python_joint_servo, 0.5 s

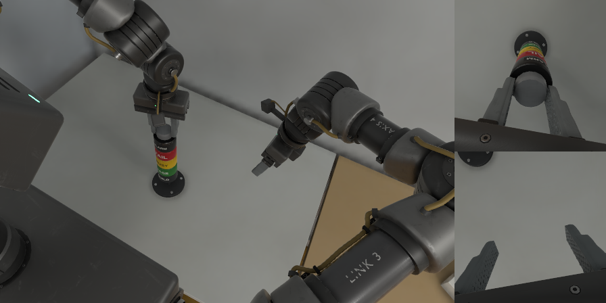R joints 115 31 -116 105 -57 20 -98, 533 -167 222, 3 26 -97, 100 -9 0, 84. L joints 135 6 -127 116 -43 28 -144, 444 78 263, 0 0 -100, -32 95 0, 38. Torso joints 735. Base. Camera 63 -226 863, 55 19 -81, 47 -87 11
right.servo_j([2.005, 0.537, -2.016, 1.830, -0.994, 0.348, -1.708])
right.gripper.move(0.084)
left.servo_j([2.355, 0.096, -2.222, 2.018, -0.753, 0.486, -2.516])
left.gripper.move(0.038)
torso.move(0.735)
base.move(0.000, 0.000, 0.000)

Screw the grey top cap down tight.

right.servo_j([2.005, 0.536, -2.016, 1.829, -0.994, 0.349, -1.709])
left.servo_j([2.347, 0.101, -2.212, 2.017, -0.765, 0.484, -2.574])
left.gripper.move(0.053)
